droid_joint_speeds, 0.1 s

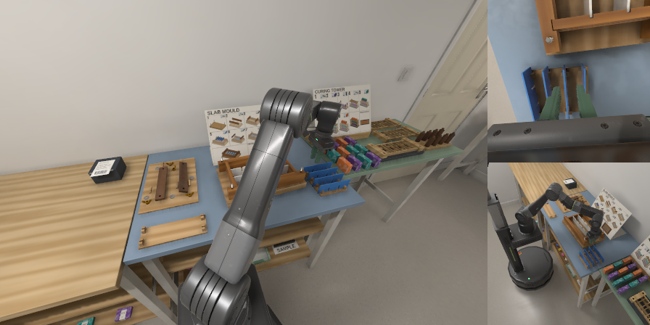R joints 46 52 47 0 81 -137, 467 -518 988, 0 1 -100, 100 2 0, 24. Torso joints 437. Base. Camera -85 -25 1490, 76 -20 -62, -26 -97 0

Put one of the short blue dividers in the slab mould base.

[0.21, 0.38, -0.60, 0.00, 0.22, -0.21, 0.78, 0.000, 0.000, 0.000, 0.00]
